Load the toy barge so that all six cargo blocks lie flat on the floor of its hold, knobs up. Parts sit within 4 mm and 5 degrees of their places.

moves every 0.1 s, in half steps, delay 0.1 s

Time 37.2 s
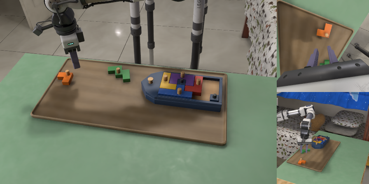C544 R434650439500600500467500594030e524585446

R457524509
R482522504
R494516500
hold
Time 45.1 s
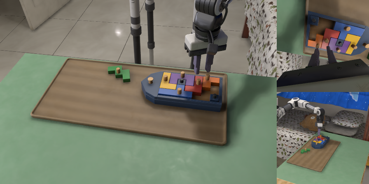C544 R537649423500600500402500479026e592587494

R390500531500508500500
R386500531500508500500
R384502532500508500500
R384500532500508500500
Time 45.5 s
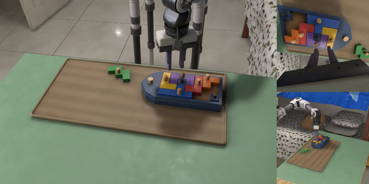C544 R515649429500600500401500484030e586583484

R384500532500508500500
R384500532499508502500
R384500532501508503500
R388502532501508503500e431500435
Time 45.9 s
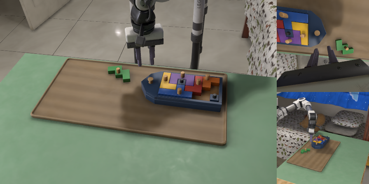C544 R492649435500600500401500489030e574580472

R398508527500506500500
R416518524500506500500
R444522517
R468524508
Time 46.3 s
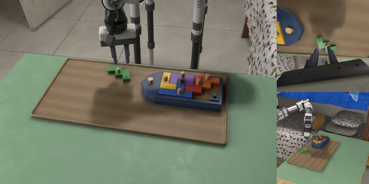C544 R475652440501600500400501493030e561581461

R487520502
R496514501
hold
hold
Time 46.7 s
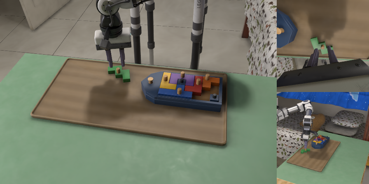C544 R473655440500600500400500493030e560582460

R500502500
R500508500
R502518501
R502524501
R500526500
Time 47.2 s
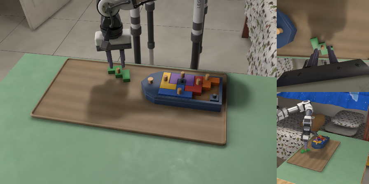C544 R473657441500600500400500493030e560583459

R500522500
R500516500500500500477
R500510500
hold
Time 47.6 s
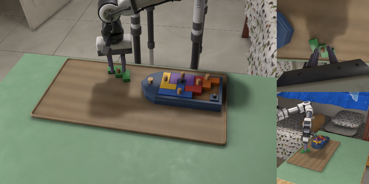C544 R473661441500600500400500493030e560585458

hold
hold
hold
hold
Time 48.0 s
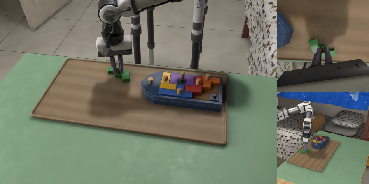C544 R473661441500600500400500493011e560585458

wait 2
R503494499
R506486496500504500500
R520468490500516500500
R540452482500530500500
R565438471500548500500
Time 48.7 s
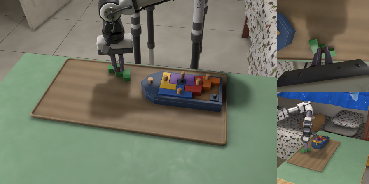C544 R475657439500600500400500500011e563583461

R583434460500562500500
R596442454501574498500
R601454452501578498500
R603472452501580498500
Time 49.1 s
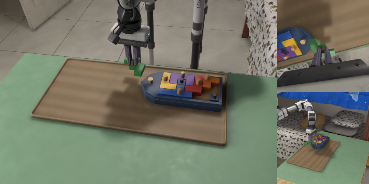C544 R492645431500600500410500543011e575584471

R603488452500580500500
R603498452498580499500
R603500450499580497500
R603500450499580497500
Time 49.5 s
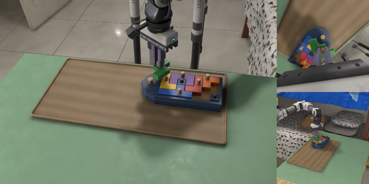C544 R513642422499600500445500584011e584591479

R603500450501580498500
R598502453500578500500
R592506457498572499500
R575514466499558497500
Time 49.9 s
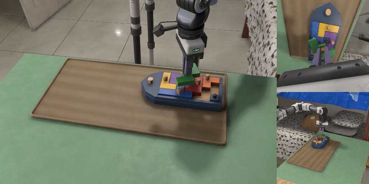C544 R533643412499600500496499600011e589596483

R555524474499544497500
R529530484501526498500
R513532494500512500500
R503524499
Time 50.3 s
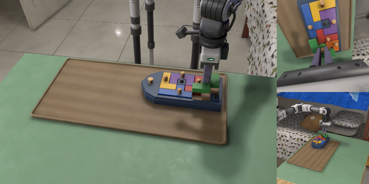C544 R542648408500600500522500597011e590600484

R500514500
R500506500
hold
hold
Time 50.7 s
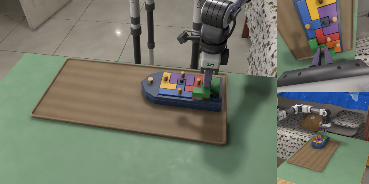C544 R543650407500600500523500597011e590601484

hold
R500502500
R500504500
R500506500
R500508500
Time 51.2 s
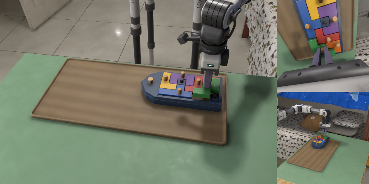C544 R543651407500600500523500597011e590601484

R500510500
R500512500
R500512500
R500512500
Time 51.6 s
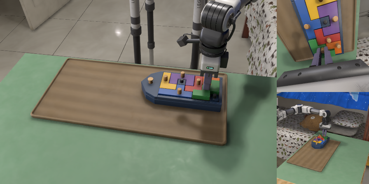C544 R543653408500600500523500597011e590602484

R500510500
R500510500
R500510500
hold
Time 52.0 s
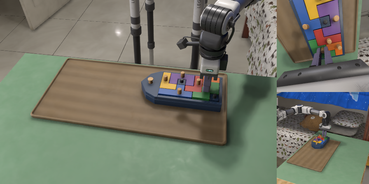C544 R543655408500600500523500597011e590603484

hold
R500502500500500500519
hold
hold
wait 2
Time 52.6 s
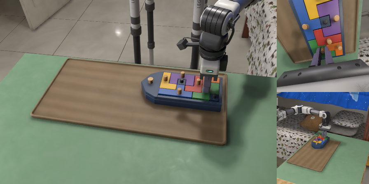C544 R543656408500600500523500597028e590604484

hold
R500498500
R500492500
R500480500
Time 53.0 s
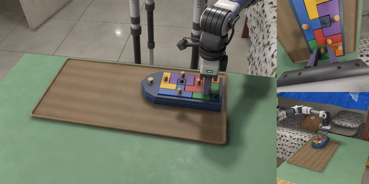C544 R543655408500600500523500597030e590603484

R499460502
R500440506e497476501
R497424522e502470511
R493416540500500500520e507456523
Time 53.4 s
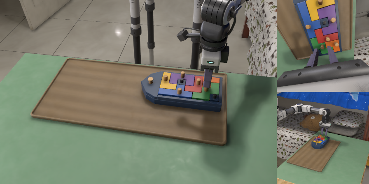C544 R543645409500600500523500597030e590599485

R490412560e511426544
R490414575e513426555
R488422578e512440557
R489434570e510464546
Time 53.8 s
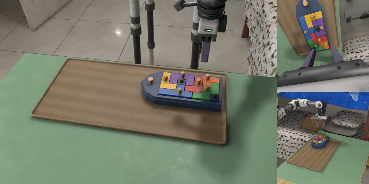C544 R541627423500600499523501597050e592586495

R492454550
R495472528
R498488512
hold
